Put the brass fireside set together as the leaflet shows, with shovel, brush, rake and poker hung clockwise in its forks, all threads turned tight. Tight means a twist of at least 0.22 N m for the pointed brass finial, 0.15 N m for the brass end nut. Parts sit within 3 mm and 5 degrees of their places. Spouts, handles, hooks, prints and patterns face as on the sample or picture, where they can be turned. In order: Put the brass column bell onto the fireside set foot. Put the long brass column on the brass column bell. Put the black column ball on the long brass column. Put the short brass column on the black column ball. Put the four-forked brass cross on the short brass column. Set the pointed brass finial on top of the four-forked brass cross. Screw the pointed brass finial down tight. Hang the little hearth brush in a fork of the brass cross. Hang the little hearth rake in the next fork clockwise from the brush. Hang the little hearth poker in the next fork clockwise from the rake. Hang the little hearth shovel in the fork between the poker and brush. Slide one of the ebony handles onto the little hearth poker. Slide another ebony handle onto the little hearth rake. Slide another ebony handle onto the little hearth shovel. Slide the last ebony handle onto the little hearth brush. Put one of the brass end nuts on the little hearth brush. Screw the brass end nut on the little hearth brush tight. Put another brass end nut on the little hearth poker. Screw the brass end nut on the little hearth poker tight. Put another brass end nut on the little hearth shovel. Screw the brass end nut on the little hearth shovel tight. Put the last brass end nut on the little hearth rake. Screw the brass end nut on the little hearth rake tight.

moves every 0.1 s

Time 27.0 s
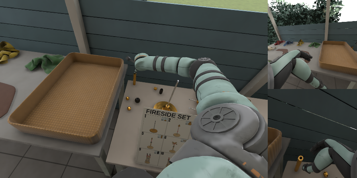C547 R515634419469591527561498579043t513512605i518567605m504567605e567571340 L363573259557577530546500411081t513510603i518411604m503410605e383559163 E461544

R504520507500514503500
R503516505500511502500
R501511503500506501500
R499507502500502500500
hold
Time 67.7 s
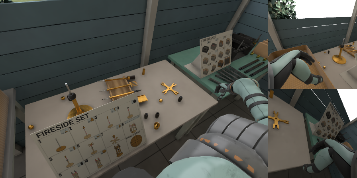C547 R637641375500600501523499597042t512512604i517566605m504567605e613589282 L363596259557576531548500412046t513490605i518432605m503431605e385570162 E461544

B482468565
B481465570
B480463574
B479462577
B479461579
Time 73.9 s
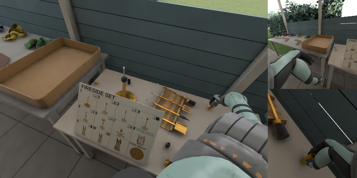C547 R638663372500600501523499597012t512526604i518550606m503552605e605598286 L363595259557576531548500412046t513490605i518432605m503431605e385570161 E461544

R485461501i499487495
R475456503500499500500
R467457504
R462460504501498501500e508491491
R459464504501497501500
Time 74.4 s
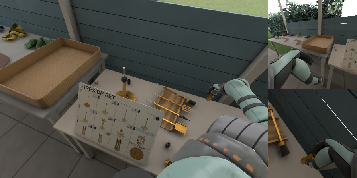C547 R624641374500600501521499598012t512526604i519550606m503552605e612591278 L363595259557576531548500412046t513490605i518432605m503431605e385570162 E461544

R457466504500497501500
R455467505500497501500
R454468505500497501500
R454470505500497501500
R453472505500497501500
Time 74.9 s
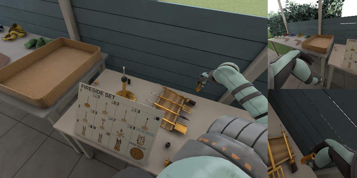C547 R602624376500600502517498599012t512526604i519550606m503552605e614586282 L363595259557576531548500412046t513490605i518432605m503431605e385569162 E461544

R452473506500497500500
R451474505500497500500
R451475505500496501500t503519493m501492497
R451476505500496501500
R450478505500496500500e490484533
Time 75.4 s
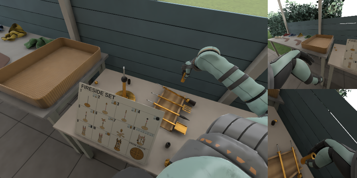C547 R573608380500600502510498599012t513526604i519550606m504552605e613578296 L363595259557576531548500412046t513490605i518432605m503431605e385569162 E461544

R450479505500496500500
R449480505499496501500
R448482505499495501500
R448483505500495501500
R448484505500496501500e474479535
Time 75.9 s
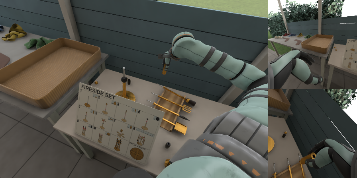C547 R544598383500600501502499600012t513526604i519550606m504552606e604565316 L363596259557576531548500412046t513490605i518432605m503431605e385570162 E461544

R448485505499496500500e470488534
R447487505499496500500e463499534
R446489505e458509532
R446491505
R445493505
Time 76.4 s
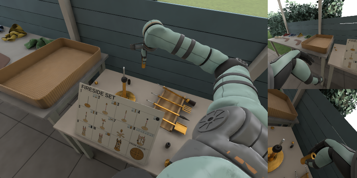C547 R518592386501600500498500600012t513526604i519550606m504552606e583566334 L363596259557576531548500412046t513490605i518432605m503431605e385570162 E461544

R446495504
R452499502501499501500
R462502502
R480505501
R495507499t504519493
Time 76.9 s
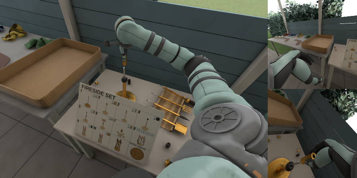C547 R493591389501600501497499600012t513526604i519550606m504552606e562570342 L363596259557576531548500412046t513490605i518432605m503431605e385570161 E461544

R501505499
hold
hold
hold
R501501499
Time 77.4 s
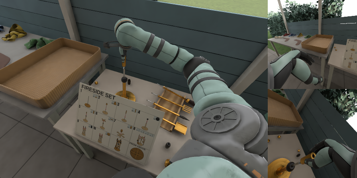C547 R493593389500600501497499600012t515526604i519550606m504551605e562571342 L363596259557576531548500412046t513490605i518432605m503431605e385570162 E461544

R501503498501500500500
R501505497502500500500t500519493
R501506497502500499500
R501506498502500499500
R501506499
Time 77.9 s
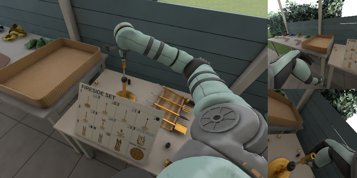C547 R493595388501600504497496600012t515526604i519550606m504551605e562572341 L363596259557576531548500412046t513490605i518432605m503431605e385570162 E461544

R501505500
R501505500
R501504499
R501502499
R501501499
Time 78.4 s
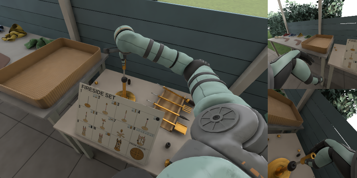C547 R493597388501600504497496600012t515526604i519550606m504551605e563573341 L363596259557576531548500412046t513490605i518432605m503431605e385570162 E461544

hold
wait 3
R502500499
hold
Rt499519493
hold
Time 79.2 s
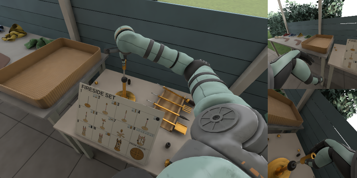C547 R493597388501600504497496600012t514526604i519550606m504551606e563573341 L363596259557576531548500412046t513490605i518432605m503431605e385570162 E461544

hold
R500513499
R500527499
R500534500
R501534500
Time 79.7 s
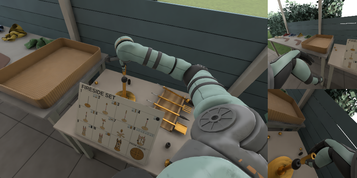C547 R493609388501600504497496600012t513526604i519550606m504552606e563578339 L363596259557576531548500412046t513490605i518432605m503431605e385570162 E461544

R501524499
R501514499t501514495i498490496m500494497
Rt500505499i499497499m500498499
Rt500499500i500501500m500501500
Rt500499500i501501500m500502500
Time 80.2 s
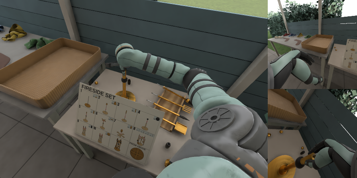C547 R493614388501600504497496600015t513525605i518551606m504552606e564581338 L363596259557576531548500412046t513490605i518432605m503431605e385570162 E461544

Rt500499500i501502500m500502500
Rt500498500i500502500m500502500
Rt500495500i500507500m500505500
Rt500494500i499508500m500506500
Rt500496500
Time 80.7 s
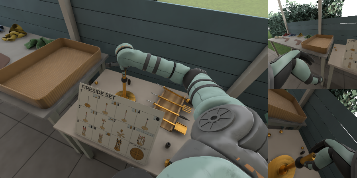C547 R493614388501600504497496600025t513520605i519558606m504558606e564581338 L363596259557576531548500412046t513490605i518432605m503431605e385570162 E461544

Ri499502500m499503500
hold
hold
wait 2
R501492499
R500483499
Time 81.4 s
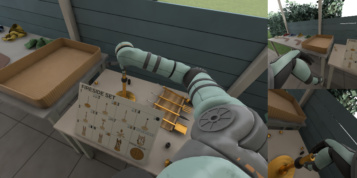C547 R493612388501600504497496600029t513518605i518560606m503561606e564580338 L363596259557576531548500412046t513490605i518432605m503431605e385570162 E461544

R500478498
R500476498
R501476498
R501479499
R501489499
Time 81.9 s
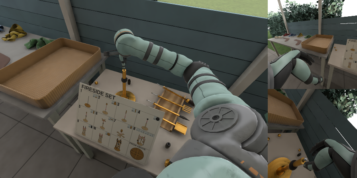C547 R493600388501600504497496600029t513518605i518560606m503561606e563575340 L363596259557576531548500412046t513490605i518432605m503431605e385570162 E461544

R501497499
hold
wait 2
Rt500497501i500505501m500496498
Rt500489501i498514501m501485488
Rt500479500i496523499m501478473
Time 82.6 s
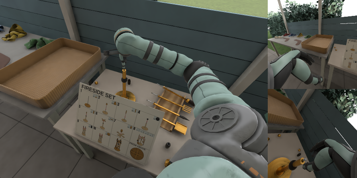C547 R493599388501600504497496600035t512512606i517569607m504550598e563574340 L363596259557576531548500412046t513490605i518432605m503431605e385570162 E461544

Rt500476498i496523497m501481466
Rt500481498m501491474
Rm501499485
Rm501500492
hold
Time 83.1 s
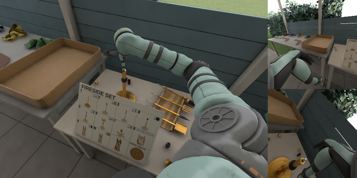C547 R493599388501600504497496600060t513490603i513588604m505537564e563574340 L363596259557576531548500412046t513490605i518432605m503431605e385570162 E461544

hold
Rm500500499
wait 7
R516498494498496501500t500509500i499491499
R533496487495492502500t500513497i499485492
R545495482493490503500t500515490i500484487e551486483
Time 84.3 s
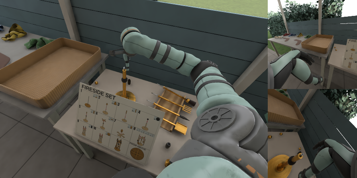C547 R498598386500600502493498600053t513494604i513582604m505537563e572572338 L363596259557576531548500412046t513490605i518432605m503431605e386570161 E461544

R550496479492488504500t500513490i500492492e557483475
R552499477492488503500t500505499i500498501m500500499e557480469
R551501477493488502500t500500497i500500498e553481464
R549504477494489502500t500501497i500500499e546491461
R550505476494489502500t500504497i500496498m500500499e539506458
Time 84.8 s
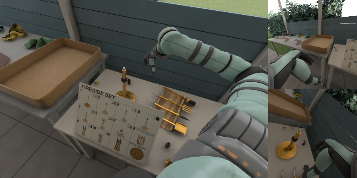C547 R526597372495599488470510595033t513508594i513570594m505537562e600564320 L363595259557576531548500412046t513490605i518432605m503431605e385570162 E461544

R550507476495490502500t500509499i501491499m500500497e532520456
R551509476497491501500t500500497i500500497m500500501e526523455
R551512475497492500500t500501498i500501499m500500501e522525453
R550513475498493500500t500497498i500504499m500500502e516525453
R549515475499493500500t500498499i500502499
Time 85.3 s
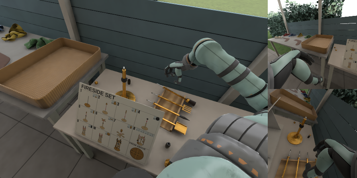C547 R553602359494598481454514588028t513512591i513568592m505537562e613578295 L363595259557576531548500412046t513490605i518432605m503431605e385570162 E461544

R548517475499494500500
R547519475500495499500
R547521475501495499500e501518453
R547523474502496499500e496519454
R546524475503496499500e492519456
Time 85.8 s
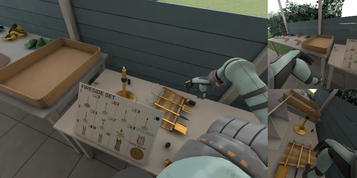C547 R575610346496598482446512583030t513510591i513569591m505537562e614589268 L363596259557576531548500412046t513490605i518432605m503431605e385570162 E461544

R545525475504497499500e489518459
R544526474504498499500e485518461
R543528474505499498500e482518465
R542530475506499498500e479519469
R541532475507500498500
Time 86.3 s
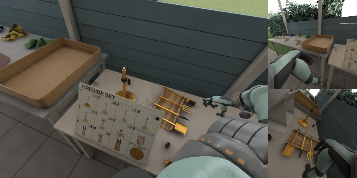C547 R599624333498600491442506582030t513510591i513569591m505537562e605600249 L363596259557576531548500412046t513490605i518432605m503431605e385570162 E461544

R540533475507501498500
R539535475505500498500
R538537476502500499500e487510494
R536538478e490509500
R535540478e494507504
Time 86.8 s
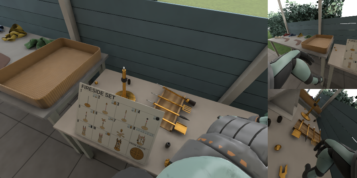C547 R622644319499600501442499582030t513510591i513569591m505537562e596606243 L363596259557576531548500412046t513490605i518432605m503431605e385570162 E461544

R533542479e496507507
R529542481e498506511
R522538485e498505512
R514531490
R507522495
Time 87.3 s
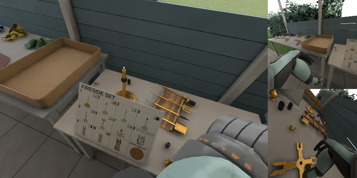C547 R635664310499600501443499582030t513510591i513569591m505537562e595609249 L363596259557576531548500412046t513490605i518432605m503431605e385570162 E461544

R502512498
R500505499
hold
hold
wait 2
R500502501
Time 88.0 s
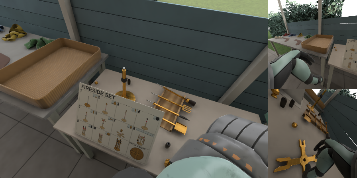C547 R636667309500600500443500582030t513510591i513569591m505537562e595610250 L363596259557576531548500412046t513490605i518432605m503431605e385570162 E461544

hold
hold
hold
R499511500t500502500i500499500
R499520500t500505499i500495499m500500499
R500522500t500502500i500498500m499500500
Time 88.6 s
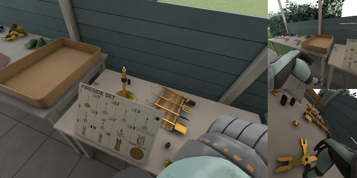C547 R635671310500600500443499582028t513512591i513568591m505537562e595611252 L363596259557576531548500412046t513490605i518432605m503431605e385570162 E461544

R501519500t500499500i500500501
R501514500i500502501m500500501
R500509500
hold
hold
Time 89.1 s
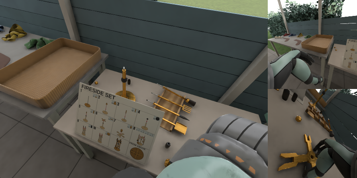C547 R636677310500600500443500582028t513511590i513567591m505537563e594612255 L363596259557576531548500412046t513490605i518432605m503431605e385570162 E461544

R500504500
Rt501505500i500495500
hold
hold
Rt501504500i501495500
hold
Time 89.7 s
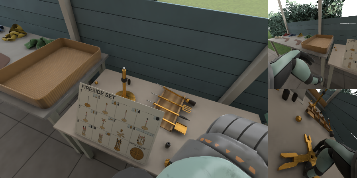C547 R636677310500600500443500582022t513515590i514563591m505537563e594612255 L363596259557576531548500412046t513490605i518432605m503431605e385570162 E461544

Rt500498500i501496500
Ri500496501
Rt499500500i500499500
R500503499t500506499i500495498m500500498
Rt501511498i502492497m500500497
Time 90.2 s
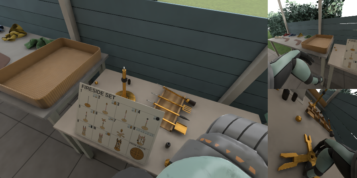C547 R636677310500600500443500582020t513515590i514559591m505537562e594612255 L363596259557576531548500412046t513490605i518432605m503431605e385570162 E461544

Rt501512498i501490497
Rt502512497i502488496m500500497
hold
Rm500500497
Rt501512497
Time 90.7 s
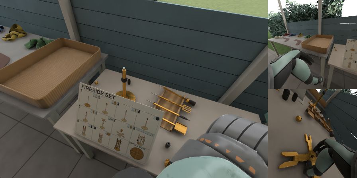C547 R636677310500600500443500582018t514517590i514559591m505537558e594612255 L363596259557576531548500412046t513490605i518432605m503431605e385570162 E461544

R499495500
R498482501m500500498
R492468504500499500500
R483457507500497500500e498496479
R475455510500495500500t501512496m500500498
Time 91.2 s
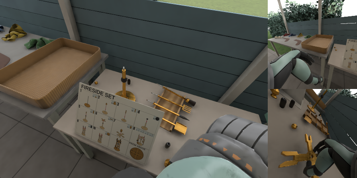C547 R633667311500600500442500581018t514518591i514559592m505537555e593610248 L363595259557576531548500412046t513490605i518432605m503431605e385570162 E461544

R470458513500492500500
R466461515500490501500
R464463516501490501500m500501499
R463465517501490501500
R461467519500490502500e511492505
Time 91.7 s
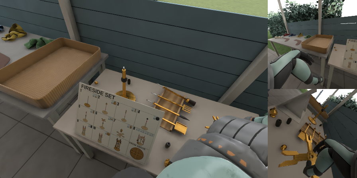C547 R613642320501600501428500570018t514518591i514559592m505538553e597605242 L363595259557576531548500412046t513490605i518432605m503431605e385569162 E461544

R460469520500490502500e511493511
R459470520500490501500
R459471520500490501500
R458473521500490501500
R457475522501489501500e513493529
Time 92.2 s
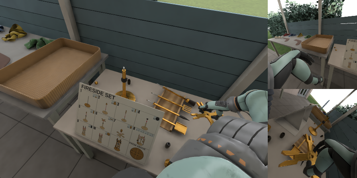C547 R594628330500600500418500557018t514518591i514559592m505538553e605601251 L363596259557576531548500412046t513490605i518432605m503431605e385570162 E461544

R457476523501489501500e511494534
R456477523500490501500e511492539
R456478523500490501500e508491543
R455479524500490500500e505490547
R455480524500490500500
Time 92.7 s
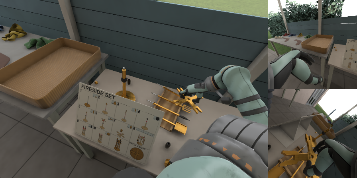C547 R568614343500600500408500538018t514518591i514559592m505538553e609596272 L363595259557576531548500412046t513490605i518432605m503431605e385570162 E461544

R455482524500490501500
R454484525500490501500
R454485526501490501500e485490553
R454486526501490501500e480491552
R454487526500491500500e477489550
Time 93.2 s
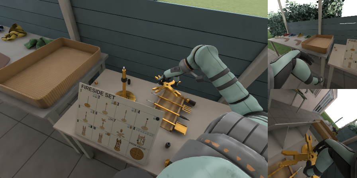C547 R543606357500600500402500520018t514518591i514559592m505538553e604590300 L363595259557576531548500412046t513490605i518432605m503431605e385569162 E461544

R454489526500494500500
R454490527501496501500
R454491527e466494538
R454493527e461497535
R454495527e458498532
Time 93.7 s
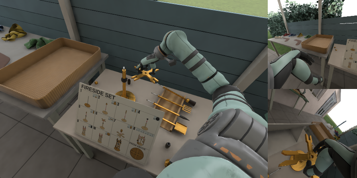C547 R518602372501600499401501513018t514518591i514559592m505538553e587586323 L363596259557576531548500412046t513490605i518432605m503431605e385570161 E461544

R454497528e455499529
R454499528e452499525
R458501525
R466504521
R478505514
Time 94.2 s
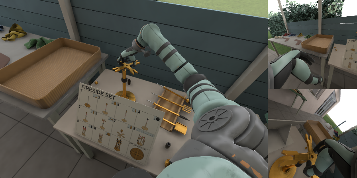C547 R495603386500600499401500513018t514518591i514559592m505538553e564585336 L363596259557576530548500412046t513490605i518432605m503431605e385570161 E461544

R490505506
R498504501
R501502499
hold
hold
hold
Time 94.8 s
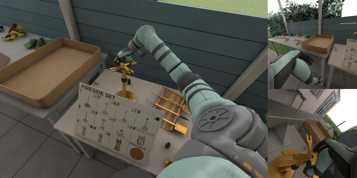C547 R493605388500600500401500513018t514518591i514559592m505538553e561586336 L363596259557576531548500412046t513490605i518432605m503431605e385570161 E461544

hold
R501499499
R502499498
hold
R501499499
Rt499511496i502487494
hold
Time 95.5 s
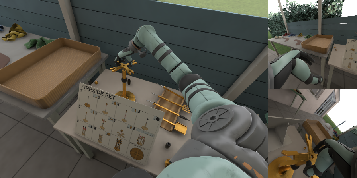C547 R493605388500600500401500513018t514518591i514559592m505538553e561586336 L363596259557576531548500412046t513490605i518432605m503431605e385570161 E461544

R501500499501499500500
R502501500504497500500
R502503500505497500500
R501505499
R501505499
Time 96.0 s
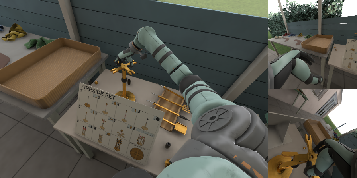C547 R493606388500600505400499510018t513518591i514559592m505538553e561587335 L363596259557576531548500412046t513490605i518432605m503431605e385570161 E461544

R501505499
R501504499
hold
hold
hold
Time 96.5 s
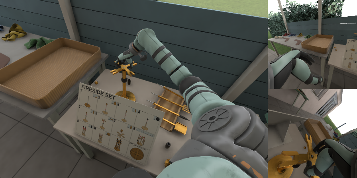C547 R493608388500600505400499510018t513518591i514559592m505538553e562588335 L363596259557576531548500412046t513490605i518432605m503431605e385570161 E461544

R501502500
R501505500
R501506499
R501507499t501509497i502490496
Rt500503499i500496499
